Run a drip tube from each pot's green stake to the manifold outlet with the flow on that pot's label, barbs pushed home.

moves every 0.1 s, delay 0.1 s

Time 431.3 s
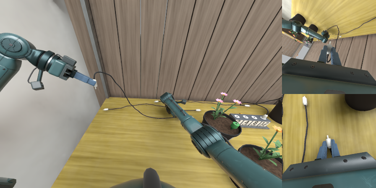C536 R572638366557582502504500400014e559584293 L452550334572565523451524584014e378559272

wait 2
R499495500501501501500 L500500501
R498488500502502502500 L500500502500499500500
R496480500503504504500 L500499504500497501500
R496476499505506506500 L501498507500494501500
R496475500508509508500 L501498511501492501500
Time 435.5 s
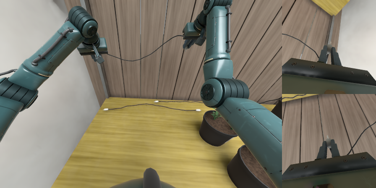C536 R564525394500571571400500500014e558540304 L443537376475569568406500465014e406542303

hold
hold
hold
hold
B499498500
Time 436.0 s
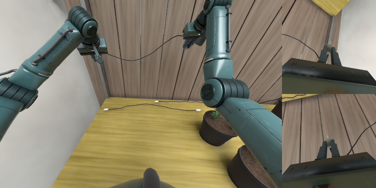C536 R564525394500571571400500500014e558540304 L443537376475569568406500465014e406542303

B499496500
B498494501
B498493501
B497491502
B496489502
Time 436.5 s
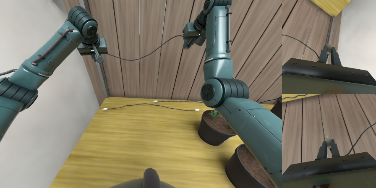C536 R564525394500571571400500500014e559540304 L443537376475569568406500465014e406542302

B495487502
B495485502
B494483502
B494481503
B493479503
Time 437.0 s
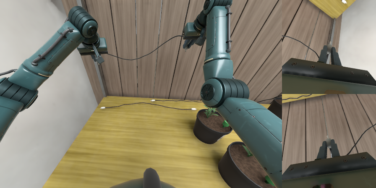C536 R564525394500571571400500500014e558540304 L443537376475569568406500465014e406542302

B492477504
B492476504
B491474504
B491473504
B490471504
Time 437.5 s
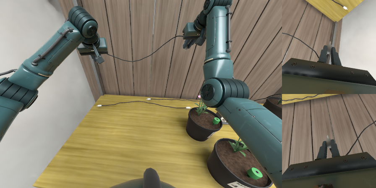C536 R564525394500571571400500500014e558540304 L443537376475569568406500465014e406542302

B490470504
B489469505
B489468505
B489466505
B488465505
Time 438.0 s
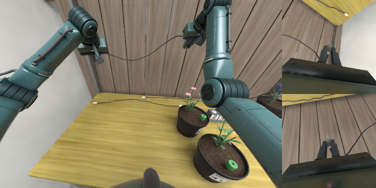C536 R564525394500571571400500500014e559540304 L443537376475569568406500465014e406542303

B488464506
B487463506
B487462506
B487461506
B487461506
